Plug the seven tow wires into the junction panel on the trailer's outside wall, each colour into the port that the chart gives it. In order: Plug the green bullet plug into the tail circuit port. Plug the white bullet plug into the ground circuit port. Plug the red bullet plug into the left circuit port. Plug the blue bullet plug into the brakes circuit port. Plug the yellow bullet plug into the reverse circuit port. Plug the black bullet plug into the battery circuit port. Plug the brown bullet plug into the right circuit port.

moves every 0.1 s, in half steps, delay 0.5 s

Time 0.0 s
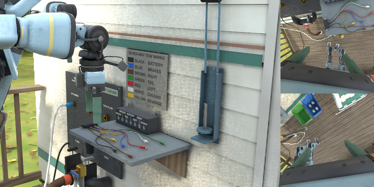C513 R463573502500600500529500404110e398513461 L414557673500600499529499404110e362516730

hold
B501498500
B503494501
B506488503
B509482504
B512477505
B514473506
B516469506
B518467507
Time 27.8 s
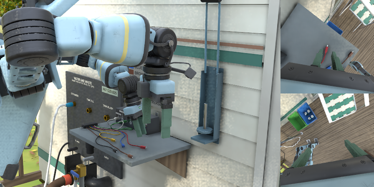C513 R506573475500600500536500407110e443513429 L499627617527595486453500412029e432550677

L502526501
L500514500
L500506500
hold
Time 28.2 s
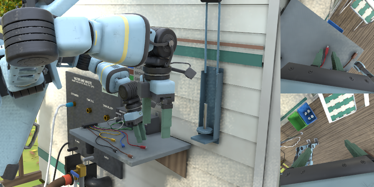C513 R506573475500600500536500407110e443513429 L499636617525596485451500413029e433555675

hold
hold
L500500500500500500471
hold
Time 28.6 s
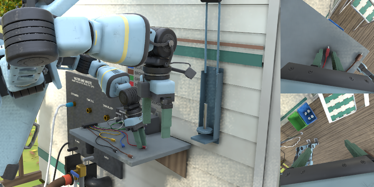C513 R506573475500600500536500407110e443513429 L499640617525596485451500413029e433558675

hold
hold
hold
hold
L500486500
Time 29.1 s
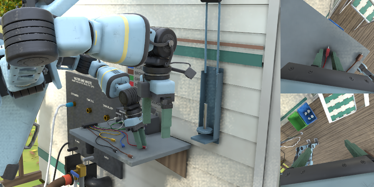C513 R506573475500600500536500407110e443513429 L499640617525596485451500413013e433558675

L497460501502498501500e499472508
L491436511501486498500e493456516
L477424527500466500500
L461428546500452500500
L445448563500448500500
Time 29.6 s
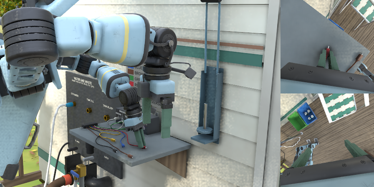C513 R506573475500600500536500407110e443513429 L499639617525596485451500413010e433557675

L436468574500448500500
L434484578500446500500e434486549
L437496581500446500500e434492543
L441504585500446500500e432500539
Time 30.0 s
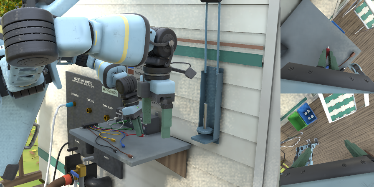C513 R506573475500600500536500407110e443513429 L495624623528596492471500404010e428548681

L455516589502446501500e439508534
L479526594502446501500e458514520
L507542591500448500500e481520509
L531548587501452498500e503522497
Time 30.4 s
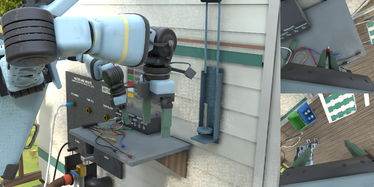C513 R506573475500600501536500407110e443513429 L481619640530595503511500401010e413545692

L540546571500466500500e518520490
L541534550500484500500
L534522531
L520512518
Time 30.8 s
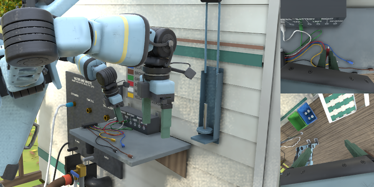C513 R506573475500600500536500407110e443513429 L475625659526596514549500413010e403548697

L512504508
L505502502
hold
hold
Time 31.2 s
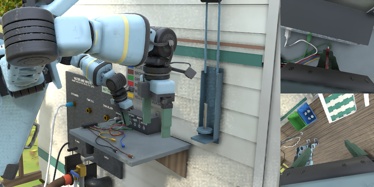C513 R506573475500600500536500407110e443513429 L483633671523596518562500422010e407551695

L507502503
L513504506
L514502508
L513500510
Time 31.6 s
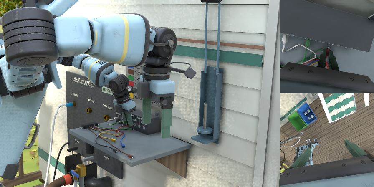C513 R506573475500600500536500407110e443513429 L485634672523595519562500422010e408552694

L517500512
L521500516
L526500521
L530500525
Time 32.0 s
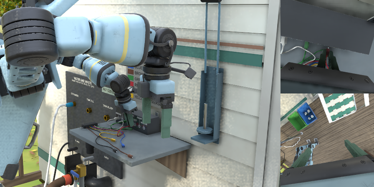C513 R506573475500600500536500407110e443513429 L487634673523596518562500421010e409552694

hold
hold
hold
L521502516
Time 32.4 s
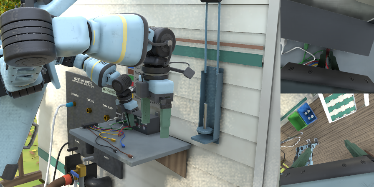C513 R505573475501600501536500407110e443513429 L487634674520597517562501421010e410552693

L513502510
L505502502
L495502496
L494500495
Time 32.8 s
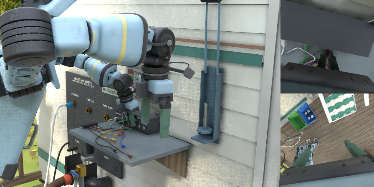C513 R505573475501600501536500407110e443513429 L487634674519597516562501421010e411553693

L494498495500500500500e499492502
hold
hold
hold
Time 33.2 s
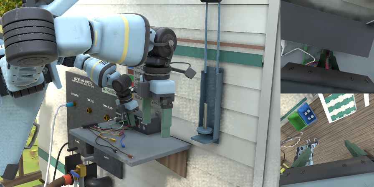C513 R506573475500600500536500407110e443513429 L488634674523596519562501422010e410553693

L506500505
L512500508
L515498511
L518498513
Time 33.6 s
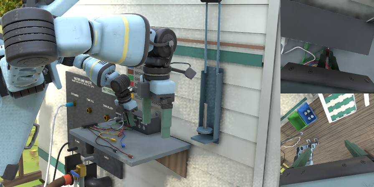C513 R506573475500600500536500407110e443513429 L487634673523595519562500422010e409552694

L523498517
L524498520502500496500
hold
hold
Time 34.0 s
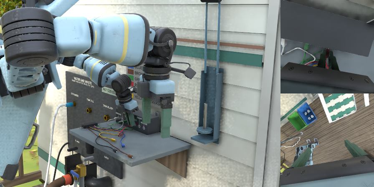C513 R506573475501600500536500407110e443513429 L487634674522596518562501422010e410552693

hold
L513500510
L508500506
L504500502
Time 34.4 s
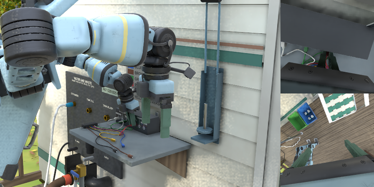C513 R505573475501600501536500407110e443513429 L488634675520596517562501422010e411552693

L500500500
L499500497
hold
hold
L499500497498500499512
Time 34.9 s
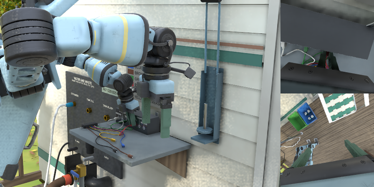C513 R506573475500600500536500407110e443513430 L488634675521596518562501422010e410552693

hold
hold
hold
L496486498
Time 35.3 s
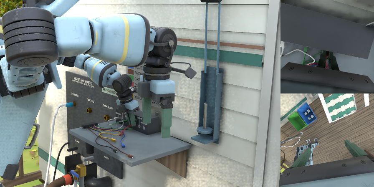C513 R506573475500600500536500407110e443513430 L488634675523596519562500422010e410552693

L488462492502502501500
L484446482502514501507e484468510
L482448472499536502500
L484458462499552502500
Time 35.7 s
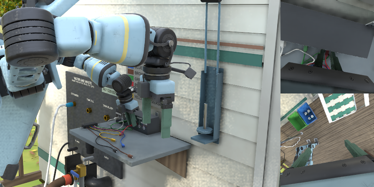C513 R506573475500600500536500407110e443513429 L488634674523596518562500422022e409552693

L489470456500560500500
L492484450500562500500
L494494447500560500500e497492501
L494500445499560502500e505494498
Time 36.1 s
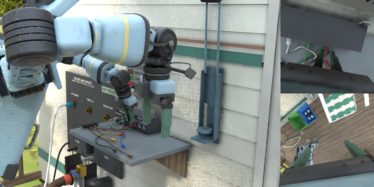C513 R506573475500600500536500407110e443513430 L486627672524596518559500419022e407549695

L495502443497560501500e511498494
L494504445497560501500
L494502445500562500500
L494504445500562500500
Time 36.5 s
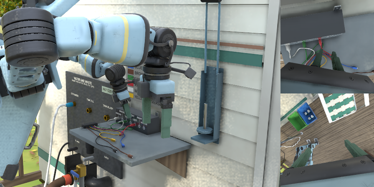C513 R506573475500600500536500407110e443513430 L483620663529596506520501402029e403546697

L494504445500560500500
L492504446500560500500e523500488
L492502446499562502500e529498485
L494502447499562502500e529502485
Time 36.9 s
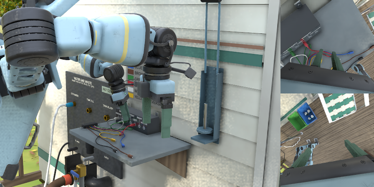C513 R506573475500600500536500407110e443513429 L482620651528596493476500403029e405545696

L494506447498560499500e530506483
L492512446498554499500
L490518445500544500500
L493522457500528500500
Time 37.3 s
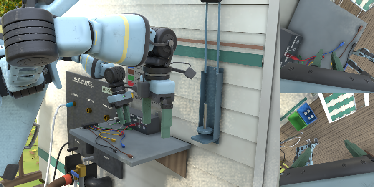C513 R506573475500600500536500407110e443513429 L481621639523596481435500424029e409546694

L497520477500512500500
L499514493
L500508500
hold
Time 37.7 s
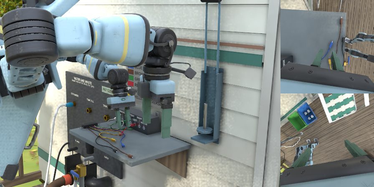C513 R506573475500600500536500407110e443513430 L480622627512595473409500459029e416547690

hold
hold
L500510500
L500522500500502500500
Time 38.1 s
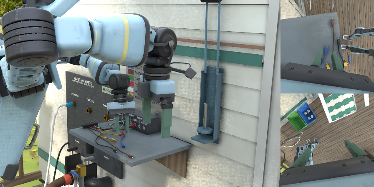C513 R506573475500600500536500407110e443513430 L479627621509596472404500471029e420550687

L500534500
L499540502500502500500
L499540502500502500500
L502536501e506514492
L502526501e505506494
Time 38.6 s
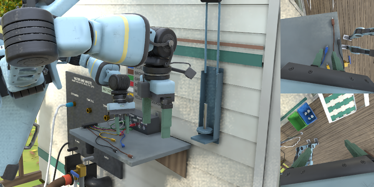C513 R506573475500600500536500407110e443513430 L479628621509595472404500471029e420551687

L500514500
L499508502
hold
L500500500
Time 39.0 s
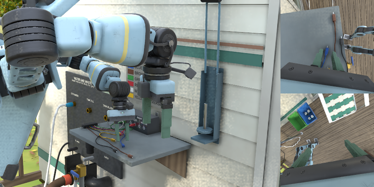C513 R506573475500600500536500407110e443513430 L479636621508595471404500473029e421555686

hold
hold
L500500500500500500471
hold
